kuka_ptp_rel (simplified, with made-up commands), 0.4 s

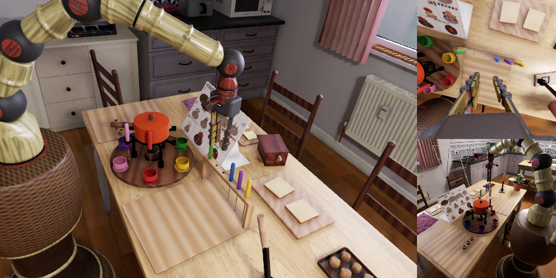R joints 49 28 19 68 0 65 -46, 484 -522 310, 0 1 -100, -6 -100 -1, 34. Torso joints 249. Base. Camera -231 -1028 927, 65 50 -57, 65 -75 7

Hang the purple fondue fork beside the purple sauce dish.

PTP_REL {A1 2.56, A2 12.11, A3 -3.83, A4 -11.90, A5 -0.01, A6 3.77, A7 6.55}
